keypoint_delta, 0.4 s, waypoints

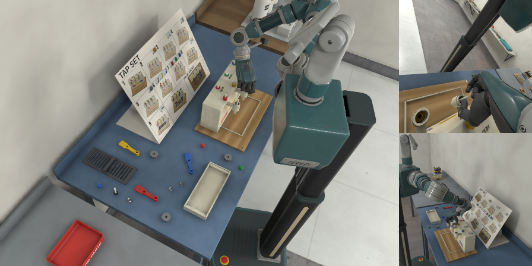R 270 1064 1029, 1 100 0, 31 -1 -95, 8, tips 17 30 107, 18 64 108, 7 43 72, -9 40 64, -21 40 57. Base. Camera 2042, 5 80 59, 100 -7 0

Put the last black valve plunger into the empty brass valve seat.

R499495500502501496499501504t500502500i500500500m500500501r499500502l500499502 B500501500
